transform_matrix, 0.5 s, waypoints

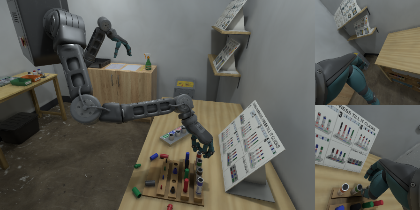R 346 -700 158, -1 0 -100, 19 -98 -1, 33, tips 15 23 124, 24 71 126, 7 71 125, -10 40 66. L 454 70 421, 0 0 -100, -100 0 0, 96, tips 15 12 123, 21 -106 124, 4 -106 125, -13 -107 122. Camera -189 -1026 669, 59 67 -44, 76 -65 2
right matrix: 0.982 0.191 -0.006 0.346 0.191 -0.982 0.004 -0.700 -0.005 -0.006 -1.000 0.158; gripper: 0.033; thumb: 0.015 0.023 0.124; index: 0.024 0.071 0.126; middle: 0.007 0.071 0.125; ring: -0.010 0.040 0.066
left matrix: 0.000 -1.000 0.000 0.454 -1.000 0.000 0.000 0.070 0.000 0.000 -1.000 0.421; gripper: 0.096; thumb: 0.015 0.012 0.123; index: 0.021 -0.106 0.124; middle: 0.004 -0.106 0.125; ring: -0.013 -0.107 0.122

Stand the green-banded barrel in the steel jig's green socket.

right matrix: 0.988 0.155 -0.003 0.343 0.155 -0.988 -0.006 -0.706 -0.004 0.005 -1.000 0.133; index: 0.023 0.071 0.125; middle: 0.007 0.070 0.125
left matrix: 0.001 -1.000 0.000 0.454 -1.000 -0.001 0.000 0.070 0.000 0.000 -1.000 0.421
